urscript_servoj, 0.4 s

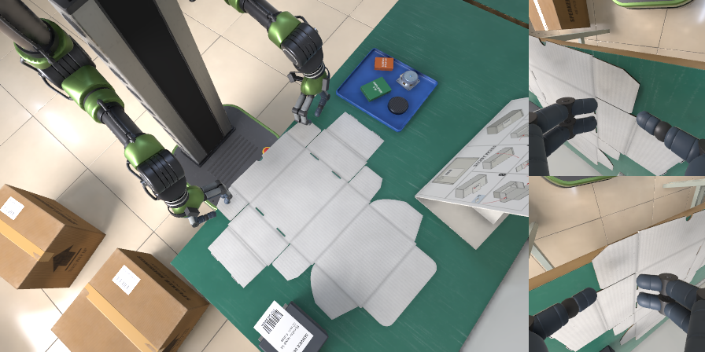R joints 7 -29 113 -13 -68 -78, 348 -215 41, 38 41 -83, 8 88 47, 43, tips 0 -31 129, 12 29 131, -12 29 131. L joints -8 -23 109 -15 -72 -73, 378 147 39, 30 -47 -83, 8 88 -47, 42, tips 0 30 130, 12 -29 130, -12 -29 130. Torso joints 687. Base. Camera 627 -229 846, -29 18 -94, 76 64 -11
servoj([0.1258, -0.5008, 1.9667, -0.2347, -1.1939, -1.3543]) # right
rq_move(168) # right
set_thumb([0.000, -0.031, 0.129]) # right
set_index([0.012, 0.029, 0.131]) # right
set_middle([-0.012, 0.029, 0.131]) # right
servoj([-0.1379, -0.3992, 1.8990, -0.2575, -1.2516, -1.2719]) # left
rq_move(169) # left
set_thumb([0.000, 0.030, 0.130]) # left
set_index([0.012, -0.029, 0.130]) # left
set_middle([-0.012, -0.029, 0.130]) # left
set_torso([0.687])
set_base([0.000, 0.000, 0.0000])

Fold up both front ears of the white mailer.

servoj([0.1165, -0.4943, 1.9284, -0.2414, -1.1653, -1.3365]) # right
set_index([0.012, 0.030, 0.131]) # right
set_middle([-0.012, 0.030, 0.131]) # right
servoj([-0.1477, -0.3944, 1.8646, -0.2630, -1.2256, -1.2536]) # left
set_thumb([0.000, 0.031, 0.129]) # left
